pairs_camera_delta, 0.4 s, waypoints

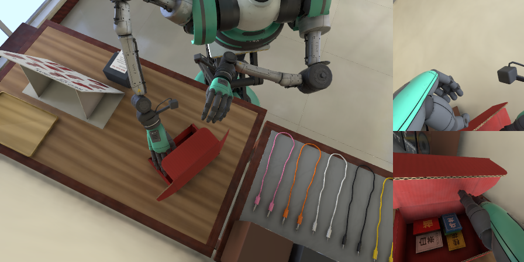R -79 60 880, 37 27 89, 8 94 -32, 28, tips 56 104 74, 27 142 99, 4 153 102, -18 145 98, -40 122 85. L 27 -47 741, -38 92 10, -7 -14 99, 34, tips 15 -22 124, 21 -71 125, 4 -72 126, -12 -73 121, -28 -75 109. Base. Camera 975, 3 -33 -94

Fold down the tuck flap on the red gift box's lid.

R: position x=-5 y=+11 z=+5 rotation rx=-0.6 ry=+0.5 rz=+1.4 thumb thumb_x=+0 thumb_y=+1 thumb_z=+0 index index_x=+0 index_y=+2 index_z=-3 middle middle_x=+0 middle_y=+0 middle_z=+0 ring ring_x=+0 ring_y=-1 ring_z=+1 little little_x=+0 little_y=+1 little_z=+0 | L: position x=-8 y=+8 z=+7 rotation rx=+0.5 ry=+0.5 rz=+1.4 thumb thumb_x=+0 thumb_y=+0 thumb_z=+0 index index_x=+0 index_y=+1 index_z=+0 little little_x=+0 little_y=+0 little_z=+0 | base forward=+0 left=+0 turn_left=+0.0
